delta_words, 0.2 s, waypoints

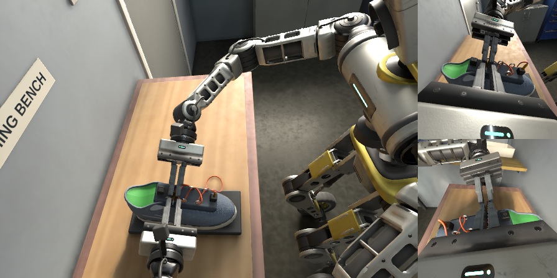R -159 571 295, -16 33 -93, -94 -33 5, 5. L -160 573 260, -4 28 96, 94 33 -5, 12. Base. Camera 740, -10 78 61, 99 13 0

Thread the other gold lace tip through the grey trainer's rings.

R away 2 tipaway 2 cw 2 close 5 L left 1 near 5 tipaway 0 open 5 B500500500
